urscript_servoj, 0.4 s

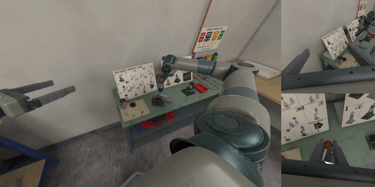R joints 64 83 -68 111 -120 76 68, 561 -611 202, 37 -29 -88, -61 -79 0, 30. L joints 46 25 -18 132 -115 77 12, 582 36 435, 50 -82 -28, -84 -53 6, 128. Torso joints 746. Camera 121 -52 688, 58 -44 -68, -60 -80 0
servoj([1.1160, 1.4505, -1.1829, 1.9371, -2.0973, 1.3345, 1.1928]) # right
rq_move(195) # right
servoj([0.8001, 0.4329, -0.3140, 2.3011, -2.0084, 1.3435, 0.2049]) # left
rq_move(0) # left
set_torso([0.746])

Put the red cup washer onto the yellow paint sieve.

servoj([1.0955, 1.4517, -1.1926, 1.9320, -2.1072, 1.3003, 1.2037]) # right
rq_move(207) # right
